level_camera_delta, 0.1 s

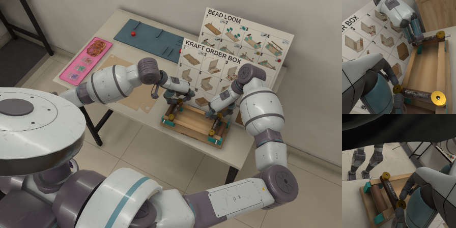R 158 1183 719, 0 100 2, -97 0 -23, 10, tips 24 38 133, 26 81 134, 9 54 82. L -16 1185 804, -1 100 -1, -97 -1 -23, 10, tips 25 -38 133, 26 -82 135, 9 -55 81. Base. Camera 2068, -4 85 53, 100 5 0

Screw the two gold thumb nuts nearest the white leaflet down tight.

R499499500498490499499t500501500i500499500m500500500 L500500500501490499499t499499499i500501501m500500500 B500500500
